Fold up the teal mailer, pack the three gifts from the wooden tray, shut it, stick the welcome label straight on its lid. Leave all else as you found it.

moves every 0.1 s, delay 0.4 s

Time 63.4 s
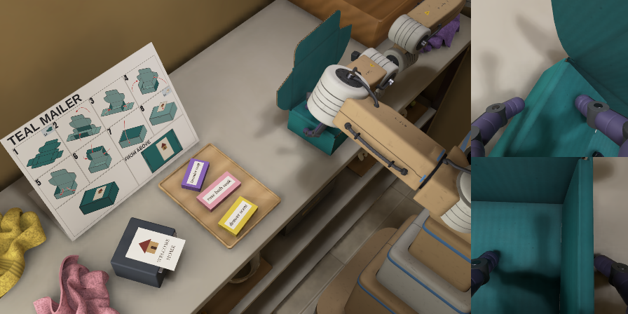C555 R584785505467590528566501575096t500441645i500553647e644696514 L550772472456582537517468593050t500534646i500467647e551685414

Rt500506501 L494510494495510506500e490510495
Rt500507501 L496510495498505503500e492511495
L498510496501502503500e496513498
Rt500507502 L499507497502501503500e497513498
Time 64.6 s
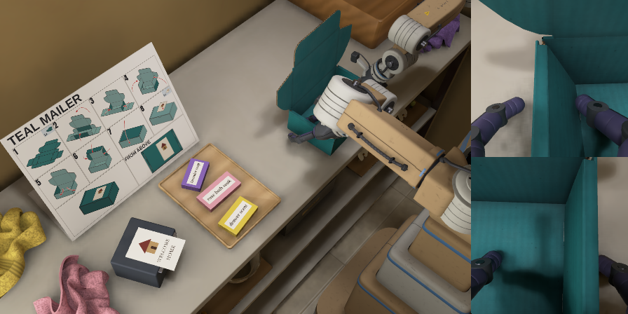C555 R584785505467590528566501575092t500444646i500553647e644696513 L546784473445568548565500576050t500534646i500467647e554696417

Rt500509501 L500499501t500500499i500506500
Lt500500499i500506500
Rt500510501 L502499501t500499500i500506500
Lt500500501i500506500
Li500506500
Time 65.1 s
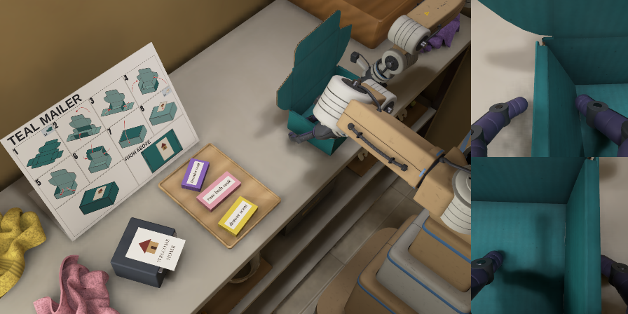C555 R584785504467590528566501575091t500445646i500553647e644696513 L545784473445568548565500576047t500534646i500471647e554696417

Li500506500
Rt500510501 Li500506500
Li500506500
Li500506500
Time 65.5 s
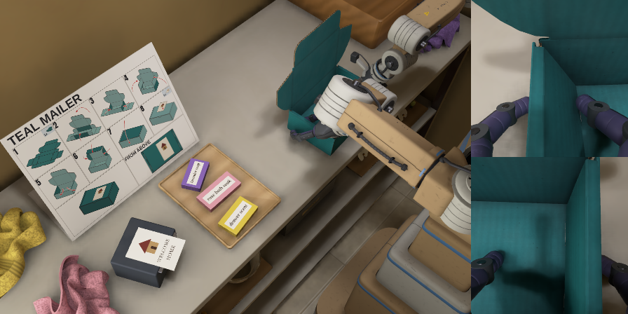C555 R584785504467590528566501575091t500446646i500553647e644696513 L546784474445568548565500576041t500535646i500478647e554696418

Lt500494499i500508497
Rt500510501 L500499499t500483496i500521490
L500499499t500474492i500532481
Rt500510501 L501498499t500476491i500534479
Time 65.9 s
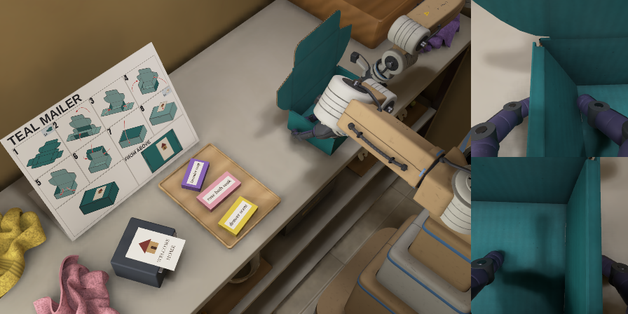C555 R584785504467590528566501575091t500446646i500553647e644696513 L546784474445568548565500576036t500536647i500483647e554696418

Rt500510501 L501498499t500478492i500535479
L501498498
hold
L502498499t500481493i500532480
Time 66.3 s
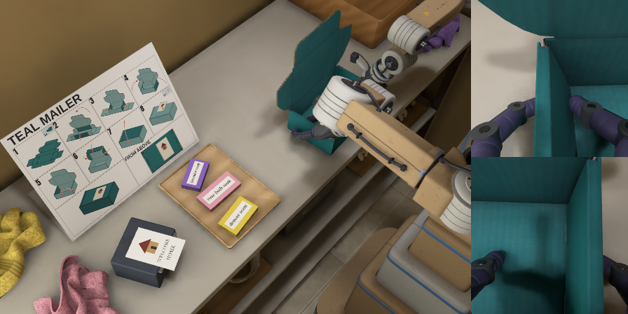C555 R583785504467590528566501575090t500446646i500553647e644696513 L545784473444568547565500576021t500526645i500489645e554696417

hold
hold
L503497500
hold
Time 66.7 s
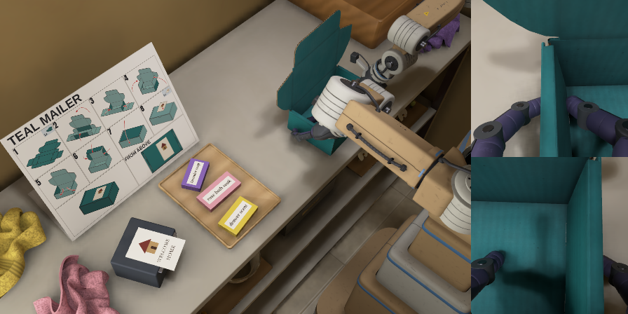C555 R583785504467590528566501575090t500446646i500553647e644696513 L544784472445569547564500576014t500523644i500492645e553696417

Lt500481493i500532480
hold
Rt500506501
hold
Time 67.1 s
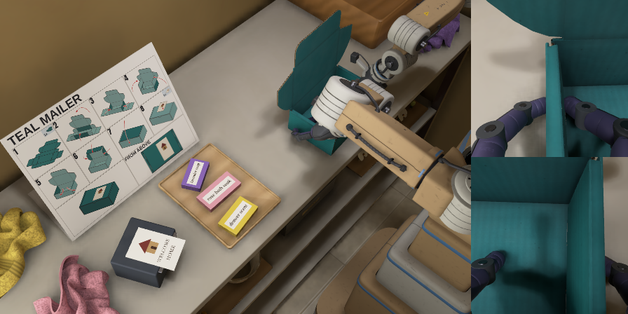C555 R584785504467590528566501575088t500449646i500553647e644696513 L544784472445569546564500576003t500517643i500497643e553696417

Rt500505501
hold
Rt500504501
hold
Rt500503501
hold
Rt500503501
Rt500503501
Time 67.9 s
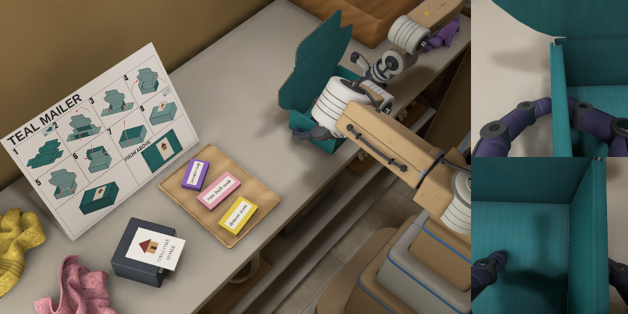C555 R584785504467590528566501575088t500449646i500553647e644696513 L544784472445569547565500576003t500517643i500498644e553696417

Rt500502501
L503499501t500488496i500523486
Rt500502501 L503501501501500501500t500492497i500519489
Rt500502501 L503503501501500502500t500494498i500516492
Rt500502501 L503504501501499503500t500496499i500514493e504513502
Rt500501501 L503506501502499504500t500497499i500512494e503516502
L503507501503499505500t500496499e507519503
L503508501503498506500t500496499i500510495e510521505
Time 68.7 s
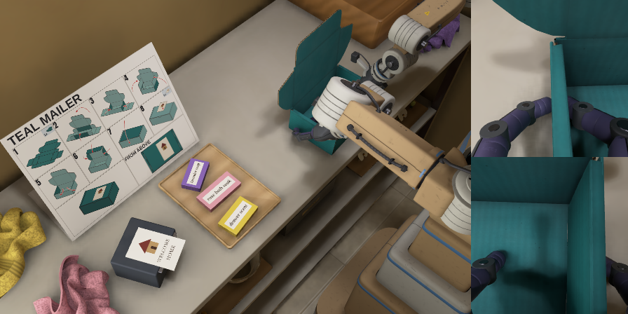C555 R584785505467590528566501575089t500448646i500553647e644696513 L544784472444568547565500576004t500518644i500497644e553696417

L503509501503497507500t500497499
L503510502i500509496
L503510502503497507500
Rt500500501 Lt500497499
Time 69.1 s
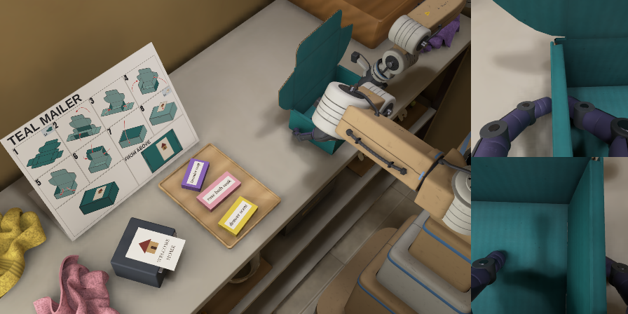C555 R584785505467590528566501575089t500448646i500553647e644696513 L544784472442566548564501577005t500519644i500497644e553699416

Rt500499500
Li500509496
R504506501 L503509502503497507500t500499500i500504498
R505502503 L503506502502497506500t500501500i500501500
